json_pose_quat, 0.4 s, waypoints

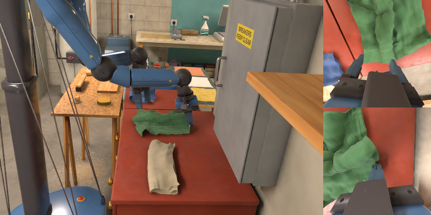R 648 -132 953, 24 9 -97, 97 -3 24, 2. L 440 -28 1000, 12 0 -99, -45 -89 -6, 76. Base. Camera 418 -1292 1530, 8 91 -40, 100 -6 6
{"right": {"position": [0.648, -0.132, 0.953], "rotation": [0.055, 0.707, 0.695, 0.118], "gripper": 0.002}, "left": {"position": [0.440, -0.028, 1.000], "rotation": [0.015, -0.970, 0.235, -0.059], "gripper": 0.076}, "base": [0.000, 0.000, 0.000]}

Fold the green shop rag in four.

{"right": {"gripper": 0.000}, "left": {"position": [0.471, -0.017, 1.014], "rotation": [0.024, -0.929, 0.366, -0.054], "gripper": 0.073}}
